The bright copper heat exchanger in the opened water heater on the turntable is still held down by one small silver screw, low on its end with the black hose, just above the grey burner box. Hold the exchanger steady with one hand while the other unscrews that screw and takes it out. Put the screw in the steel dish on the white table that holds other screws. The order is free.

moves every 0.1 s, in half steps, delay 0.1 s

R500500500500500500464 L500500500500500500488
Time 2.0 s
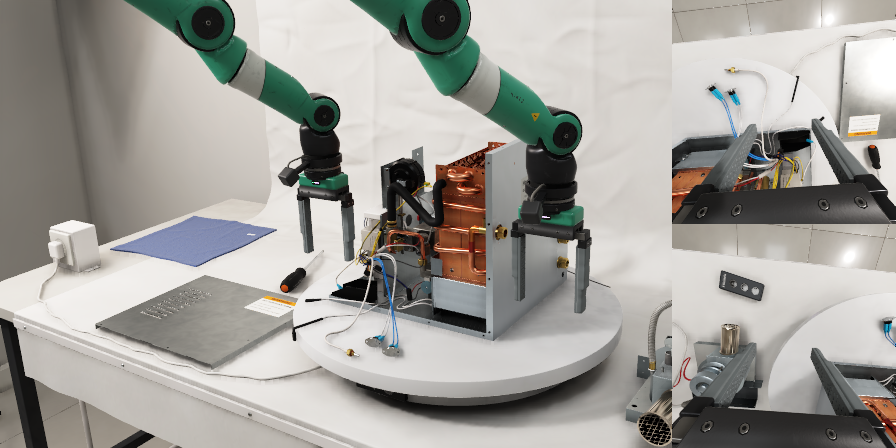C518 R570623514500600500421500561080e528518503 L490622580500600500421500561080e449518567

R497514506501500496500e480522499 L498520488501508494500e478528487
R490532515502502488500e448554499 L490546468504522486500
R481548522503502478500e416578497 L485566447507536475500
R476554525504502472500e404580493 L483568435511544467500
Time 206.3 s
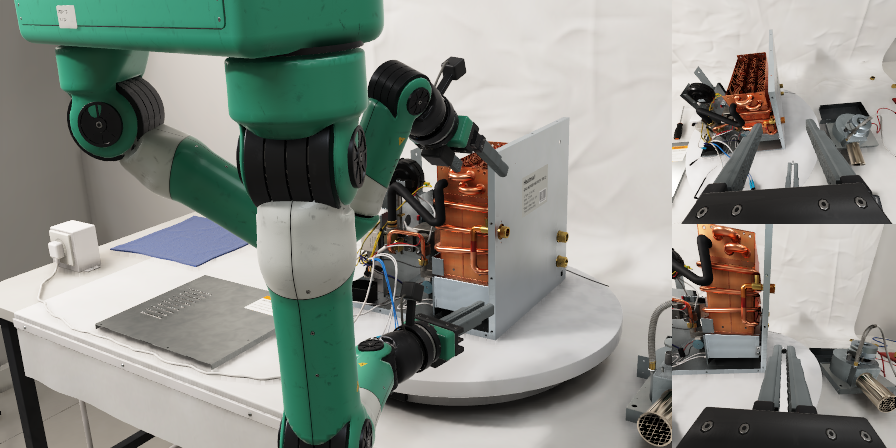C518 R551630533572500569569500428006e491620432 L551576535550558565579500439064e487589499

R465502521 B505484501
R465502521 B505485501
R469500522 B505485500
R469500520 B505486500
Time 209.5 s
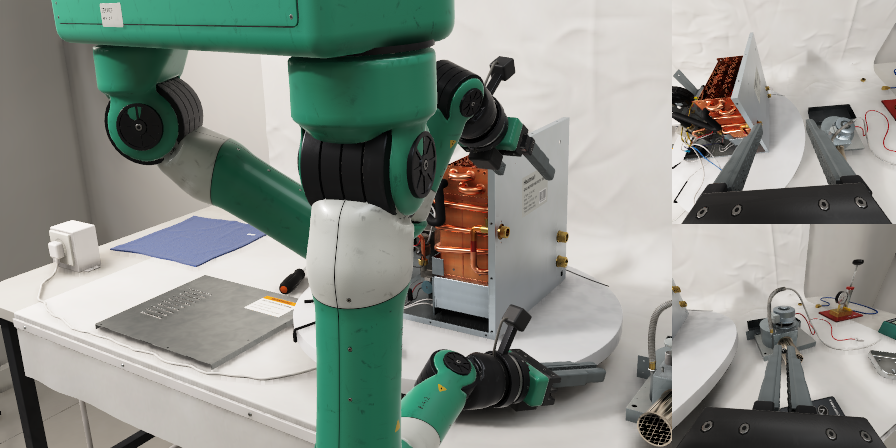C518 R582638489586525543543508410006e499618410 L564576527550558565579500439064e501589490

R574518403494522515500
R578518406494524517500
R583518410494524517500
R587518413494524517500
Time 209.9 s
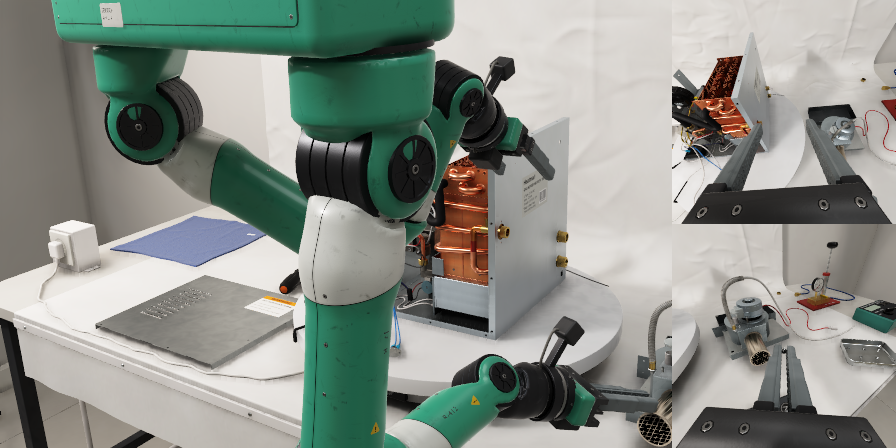C518 R594641473588534532531509405006e495618412 L564576527550558565579500439064e501589490

R588518415494522517500
R588518415494522517500
R588520415494522517500
R588520415494522517500
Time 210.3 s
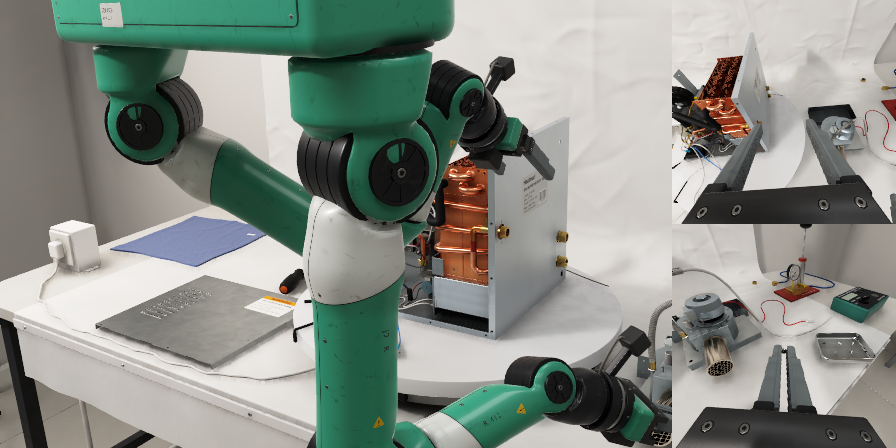C518 R608644460588544520519508402006e499619419 L564576527550558565579500439064e501589490

R588520415494524517500
R586518415494524517500
R586520415494524517500
R586520417494522517500
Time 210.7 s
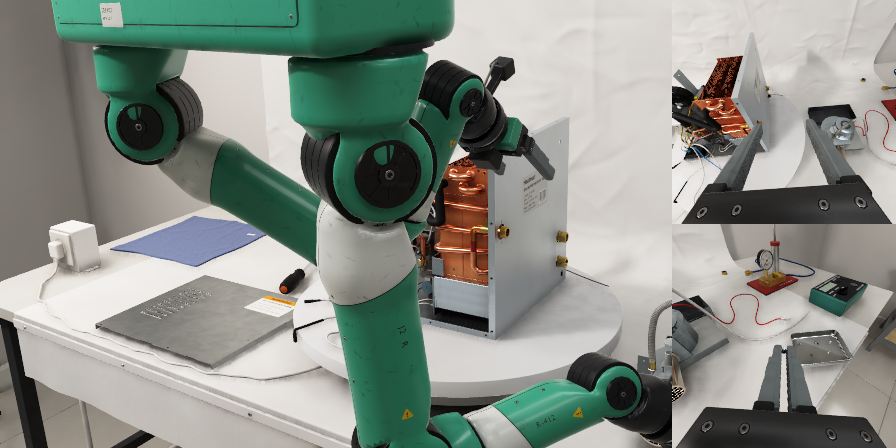C518 R622647446585552508506506400006e510620424 L564576527550558565579500439064e501589490

R586520417494522517500
R584518417494522517500
R580516420494522517500
R566514434494518513500
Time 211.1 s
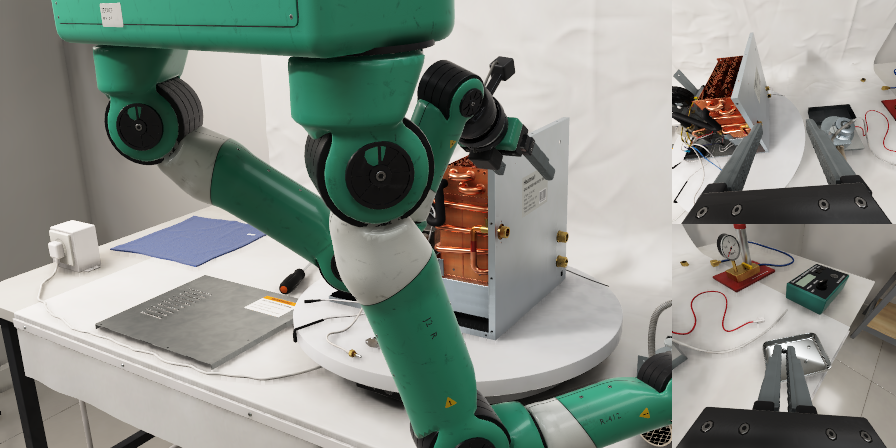C518 R636650433580560497493503400006e525617426 L564576527550558565579500439064e501589490

R549510454494514511500
R528506476
R512502487
hold
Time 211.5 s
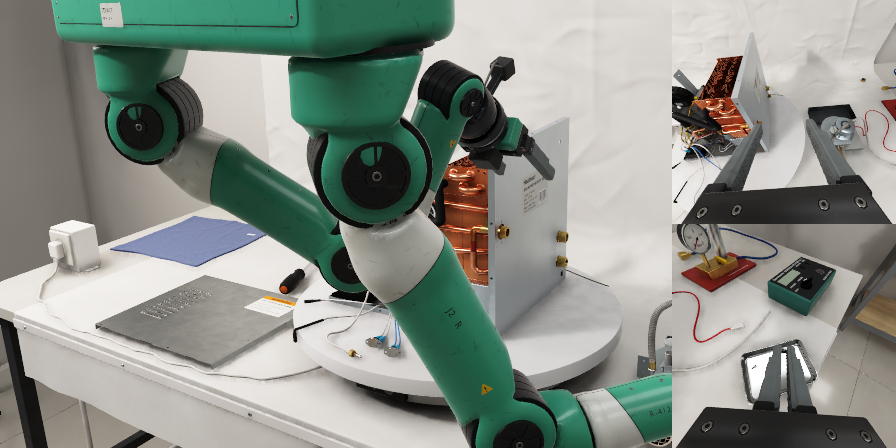C518 R644652425576564489486500401006e536613426 L564576527550558565579500439064e501589490

hold
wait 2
R499510508
R500520516
R498538526
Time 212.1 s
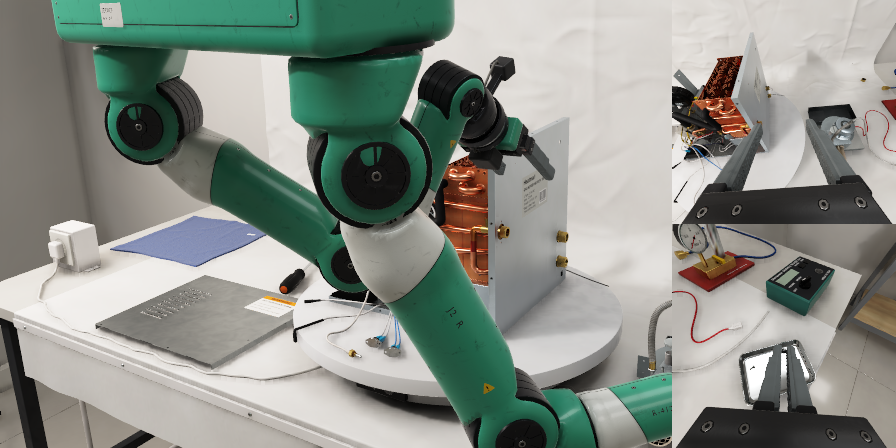C518 R644652425576564489486500401006e537613426 L564576527550558565579500439064e501589490

R499550534
R499558538
R497562536
R498564528
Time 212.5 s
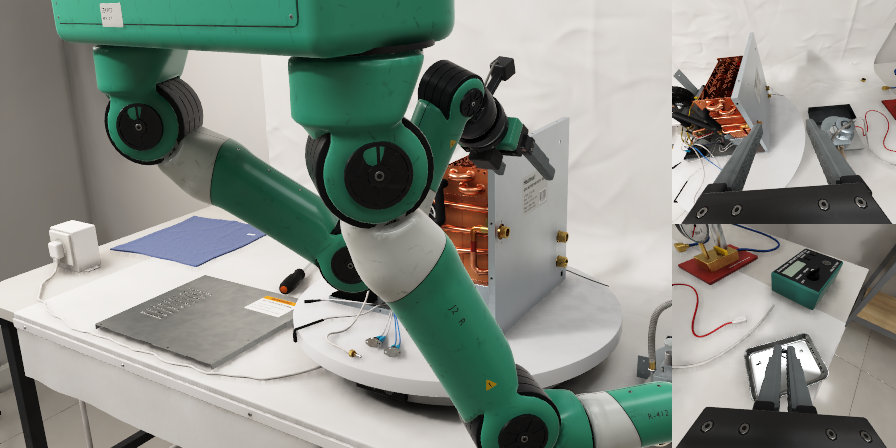C518 R644658429576564489486500401006e537612427 L564576527550558565579500439064e501589490

R498564516
R499552508
R499538504
R500526502
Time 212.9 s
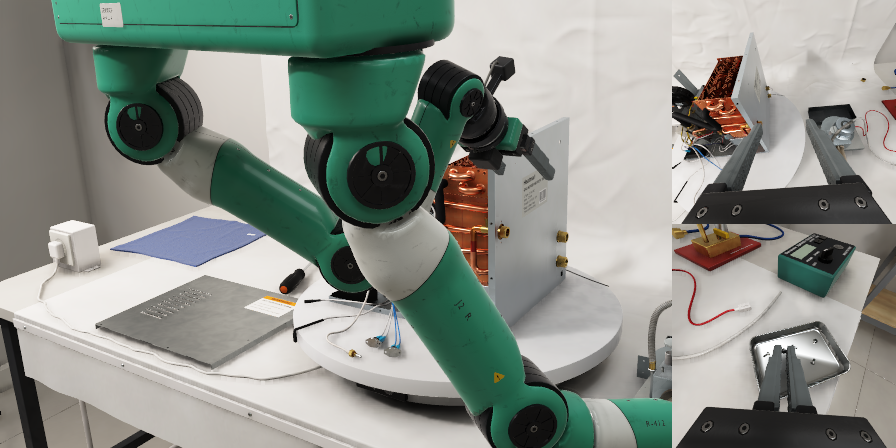C518 R644668433576564489486500401006e540611429 L564576527550558565579500439064e501589490

R500520502
R500512500
hold
hold
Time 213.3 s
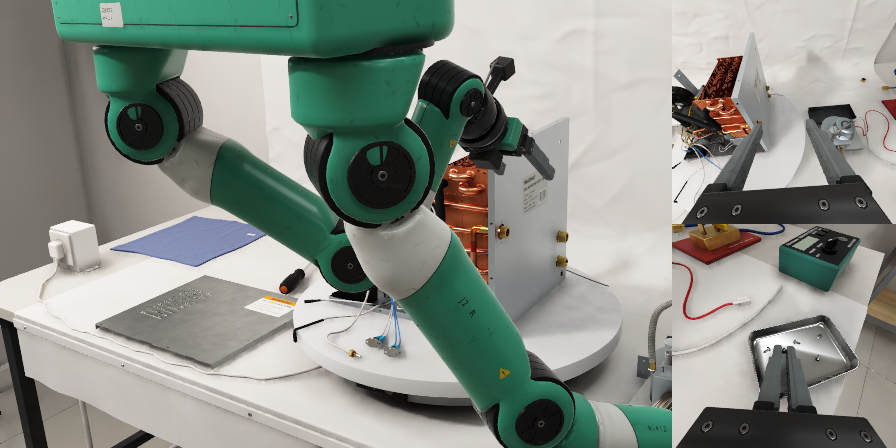C518 R644672433576564489486500401006e541610430 L564576527550558565579500439064e501589490

hold
R498502500500500502509
R498500500
hold
hold
